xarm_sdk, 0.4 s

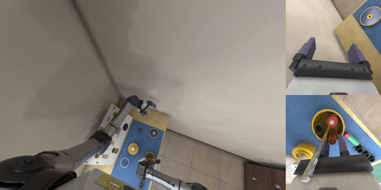R 95 -56 62, 15 -13 -98, -66 -75 0, 28. L 460 51 209, 7 -80 -59, -56 46 -69, 94. Base. Camera 216 21 1013, 39 15 -91, 35 -94 0
right.set_servo_cartesian([95.3, -56.0, 62.3, -179.9, -11.7, -41.4])
right.set_gripper_position(253)
left.set_servo_cartesian([460.5, 51.2, 209.1, -130.6, -24.5, -155.5])
left.set_gripper_position(850)
base.move(0.0, 0.0, 0.0)

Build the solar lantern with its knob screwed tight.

right.set_servo_cartesian([89.9, -56.6, 93.3, -180.3, -10.5, -36.7])
right.set_gripper_position(280)
